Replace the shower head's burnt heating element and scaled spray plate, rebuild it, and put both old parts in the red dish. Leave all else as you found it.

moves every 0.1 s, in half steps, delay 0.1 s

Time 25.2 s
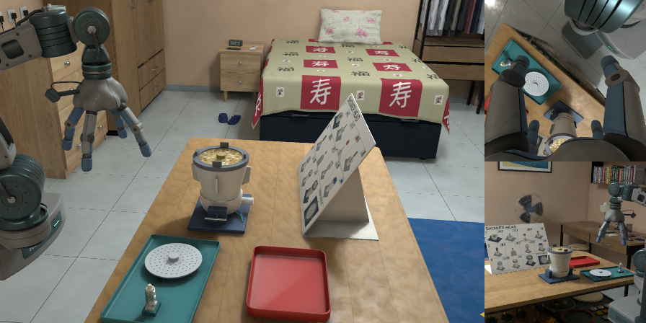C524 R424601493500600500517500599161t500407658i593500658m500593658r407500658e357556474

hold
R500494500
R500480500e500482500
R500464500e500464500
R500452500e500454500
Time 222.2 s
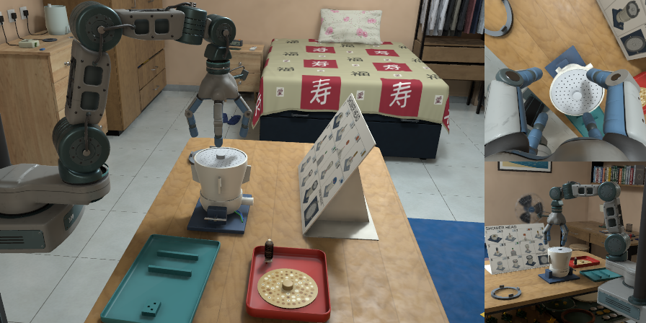C524 R483610548500600500502500400135t500422658i575500659m500576659r425500658e422539514

R484504611500504500500m500506499
R484506611500504500500e519514561
R483514609500506500500
R483534601
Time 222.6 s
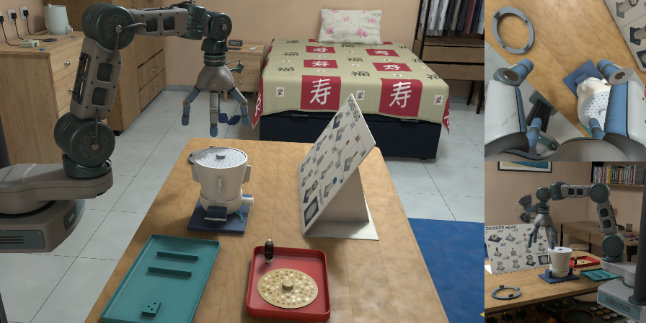C524 R480612572500600499499499400152t500414658i585500657m500585657r415500658e426542528

R486552596502504500500
R487564590501504498500
R488570585501506498500
R488572585502504500500
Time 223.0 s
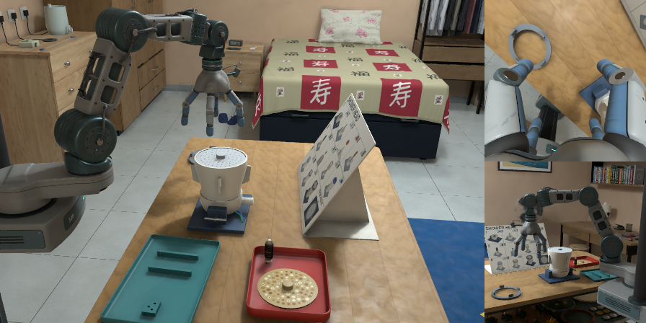C524 R477623592500600499495499400152t500414658i585500657m500585657r415500658e429547542

R488572585502504500500
R488572585502504500500
R488570585502504500500
R488566579501504498500
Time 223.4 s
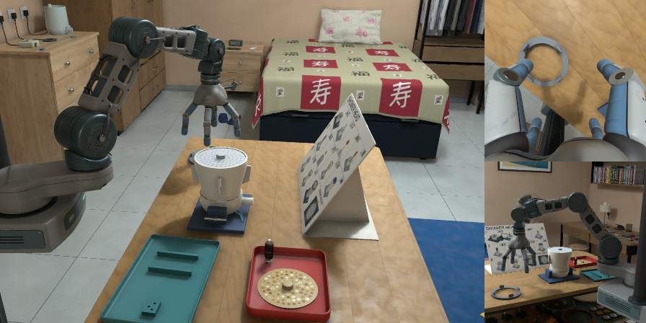C524 R474638610499600499492499400152t500414658i585500657m500585657r415500658e432555558

R492562568501504498500
R494550551
R497538532
R500522516
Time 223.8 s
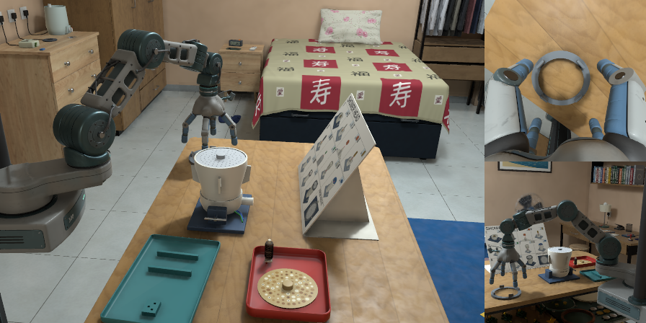C524 R472650623500600499490499401152t500414658i585500657m500585657r415500658e433563568

R500512508
hold
hold
hold
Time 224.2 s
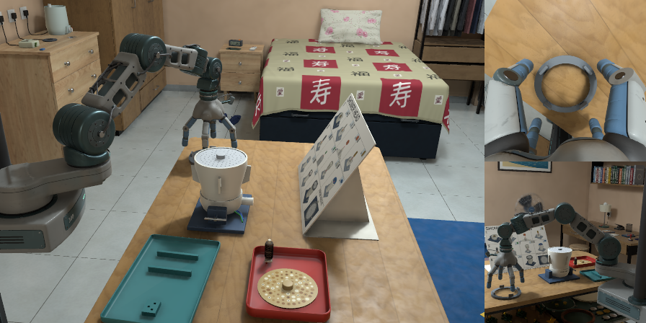C524 R472653625500600500490500401152t500414658i585500657m500585657r415500658e433564569

hold
hold
R500508500
R501516498
R501526498
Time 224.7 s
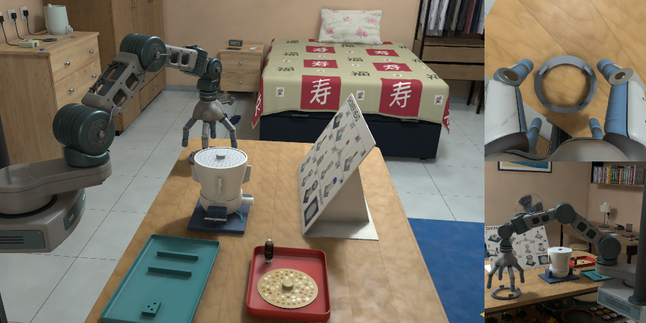C524 R472654625500600500490500401152t500414658i585500657m500585657r415500658e433565569

R502532500
R500532500
R500524500
R500514498
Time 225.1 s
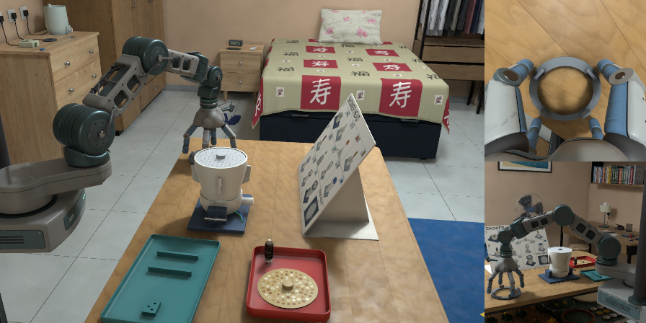C524 R473660625500600500490500401152t500414658i585500657m500585657r415500658e434567571

R500506500
R500502500
R500502500
hold
